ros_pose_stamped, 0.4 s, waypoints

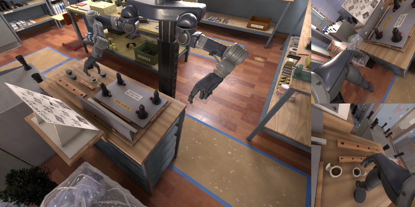R 439 -341 947, 0 0 -100, 72 -69 0, 54, tips 15 12 124, 24 81 126, 6 81 125, -10 40 66, -21 39 60. L 449 440 1068, 0 0 -100, -79 62 0, 96, tips 15 12 123, 23 -106 124, 6 -106 125, -10 -40 66, -22 -39 60. Base. Camera 1001 509 1605, -57 -34 -75, -48 88 -4
right_pose: {position: {x: 0.4387, y: -0.3410, z: 0.9469}, orientation: {x: 0.920, y: 0.392, z: 0.001, w: 0.002}}
right_gripper: {position: 0.0539}
right_thumb: {thumb_x: 0.0149, thumb_y: 0.0118, thumb_z: 0.1239}
right_index: {index_x: 0.0237, index_y: 0.0807, index_z: 0.1258}
right_middle: {middle_x: 0.0065, middle_y: 0.0808, middle_z: 0.1253}
right_ring: {ring_x: -0.0099, ring_y: 0.0402, ring_z: 0.0660}
right_little: {little_x: -0.0209, little_y: 0.0386, little_z: 0.0596}
left_pose: {position: {x: 0.4494, y: 0.4396, z: 1.0683}, orientation: {x: 0.438, y: -0.899, z: -0.001, w: 0.002}}
left_gripper: {position: 0.0960}
left_thumb: {thumb_x: 0.0151, thumb_y: 0.0123, thumb_z: 0.1230}
left_index: {index_x: 0.0232, index_y: -0.1056, index_z: 0.1243}
left_middle: {middle_x: 0.0060, middle_y: -0.1062, middle_z: 0.1253}
left_ring: {ring_x: -0.0097, ring_y: -0.0399, ring_z: 0.0661}
left_little: {little_x: -0.0216, little_y: -0.0394, little_z: 0.0595}
base: {forward: 0.0000, left: 0.0000, turn_left: 0.000}

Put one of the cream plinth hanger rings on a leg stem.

right_pose: {position: {x: 0.4441, y: -0.3615, z: 0.9389}, orientation: {x: 0.956, y: 0.295, z: 0.001, w: 0.000}}
right_gripper: {position: 0.0537}
right_thumb: {thumb_x: 0.0150, thumb_y: 0.0119, thumb_z: 0.1239}
right_index: {index_x: 0.0237, index_y: 0.0805, index_z: 0.1258}
right_middle: {middle_x: 0.0064, middle_y: 0.0802, middle_z: 0.1252}
right_little: {little_x: -0.0208, little_y: 0.0385, little_z: 0.0592}
left_pose: {position: {x: 0.4493, y: 0.4398, z: 1.0681}, orientation: {x: 0.438, y: -0.899, z: -0.001, w: 0.002}}
left_thumb: {thumb_x: 0.0151, thumb_y: 0.0120, thumb_z: 0.1231}
left_index: {index_x: 0.0231, index_y: -0.1057, index_z: 0.1242}
left_ring: {ring_x: -0.0098, ring_y: -0.0402, ring_z: 0.0663}
left_little: {little_x: -0.0206, little_y: -0.0388, little_z: 0.0592}
base: {forward: 0.0001, left: 0.0000, turn_left: 0.000}
